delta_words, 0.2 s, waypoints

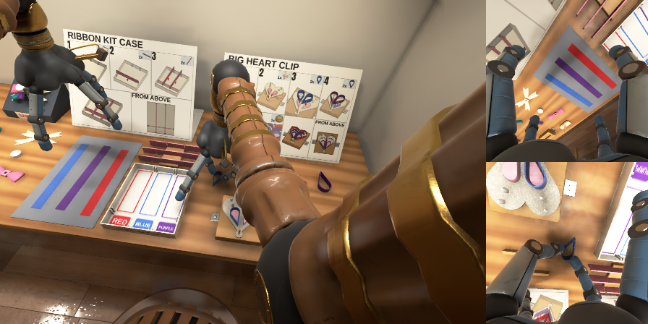R -27 529 429, -7 99 -8, -76 0 65, 22, tips 0 -21 179, 139 0 163, 0 21 180, -141 0 162. L -404 410 498, 0 100 0, 98 0 -19, 195, tips 0 110 179, 110 0 179, 0 -110 179, -110 0 179. Camera 569, 6 74 67, 100 -8 0

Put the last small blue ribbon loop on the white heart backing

R right 3 up 33 near 5 tipaway 0 close 15t500504498i496500503m500493497r505500503 L right 0 tipaway 0
